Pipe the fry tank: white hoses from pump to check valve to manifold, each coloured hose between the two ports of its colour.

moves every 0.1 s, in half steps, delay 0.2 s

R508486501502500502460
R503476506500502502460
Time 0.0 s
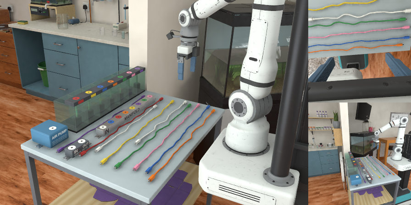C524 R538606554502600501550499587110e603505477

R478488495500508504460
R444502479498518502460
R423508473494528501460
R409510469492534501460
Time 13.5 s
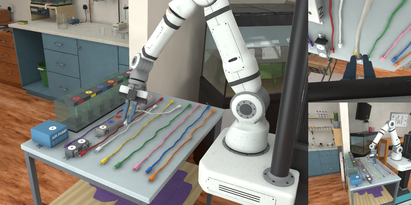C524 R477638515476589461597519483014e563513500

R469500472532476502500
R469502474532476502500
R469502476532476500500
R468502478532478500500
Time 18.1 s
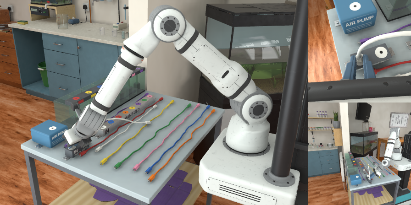C524 R429657498453575547570499571014e528536472

hold
R513516495
R513512495496506500512
hold
hold
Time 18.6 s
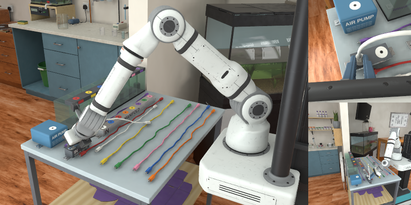C524 R429657498453575547570499572014e528536472

hold
hold
hold
hold
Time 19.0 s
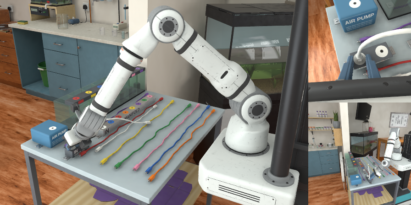C524 R429657497454576546570499572026e528536472

R520486486498504500500
R533464476498500496500
R548448470497494488500
R556448470496488479500
R555452476495482475500
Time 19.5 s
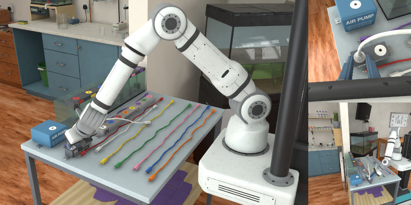C524 R433652495455577545568497573026e534530472

R554456484495480473500
R553458494495480471500
R552464502498480469500
R551472512498476469500
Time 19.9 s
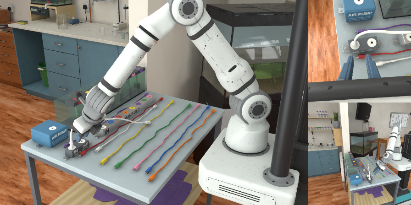C524 R442642492463585536553487584026e545521474

R552482520498474469500
R553488531498474468500
R556496539500474466500
R555500543500474466500
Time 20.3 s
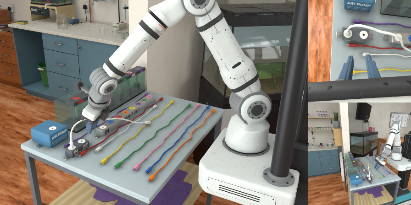C524 R451636496475592529533481592026e552517479

R559506547500474466500
R560506552498474466500
R562508554498474466500
R566512554498474466500
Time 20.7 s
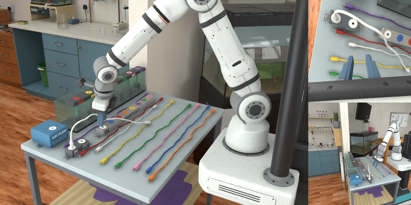C524 R460634507490596524511477597026e554516484

R570516555498472466500
R574520557498472464500
R575524559498472464500
R579532560498474464500
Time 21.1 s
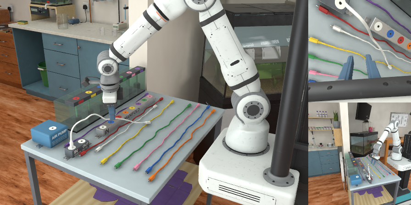C524 R468634520505597522489479597026e553516490

R583538562498474464500
R587548565498474464500
R589556565496472463500
R589562561496472463500
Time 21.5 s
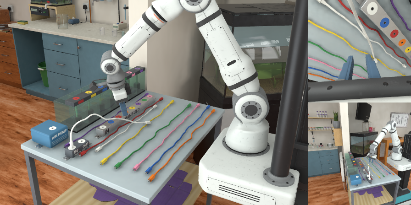C524 R479638534521595523467485593026e550519496

R588562557496474463500
R581558546498476466500
R572554537498478469500
R564548522499484478500
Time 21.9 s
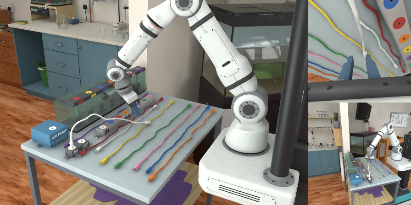C524 R490648549535590527448495585026e544524504

R555542511498490484500
R547528498
hold
hold
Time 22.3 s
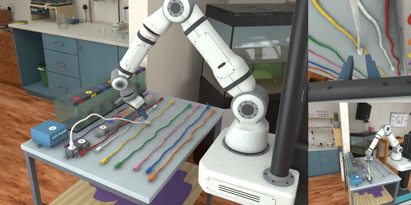C524 R496656556541586530439501580026e540528508

hold
hold
hold
R532510484
hold
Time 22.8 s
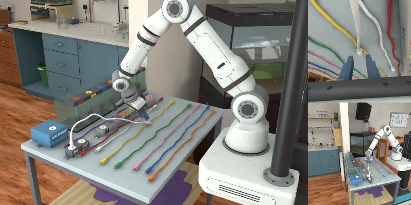C524 R496656556541586531439501580026e540528508

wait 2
R538522488
R543532493
R547540496499500492500
R545538495
R543534493
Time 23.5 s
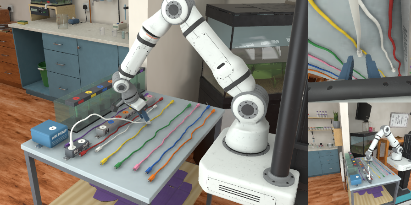C524 R497659557541586531439501580026e539530509

R541528493499500494500
hold
hold
R532508486
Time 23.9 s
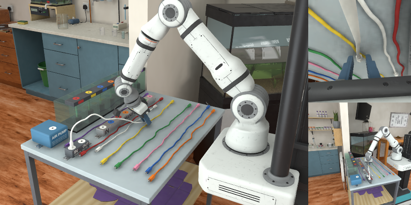C524 R500664559541586531440500580026e537532511

R532508486499500494474
hold
hold
hold
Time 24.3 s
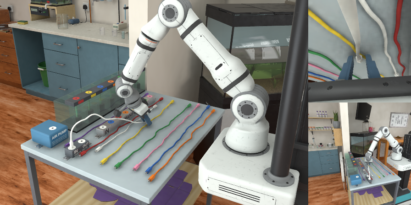C524 R500664559541586531440500580017e537532511

hold
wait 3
R528488483500506496500
R522468481502512500500
R515450474503522508500
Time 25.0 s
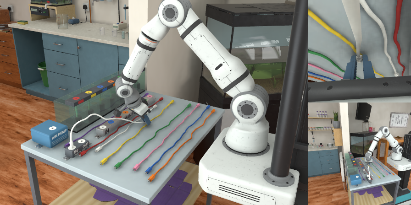C524 R499663559541586531441499580013e538531511

R508446469505528513500
R496442465507532513500
R488442462507532513500
R481444459507532513500
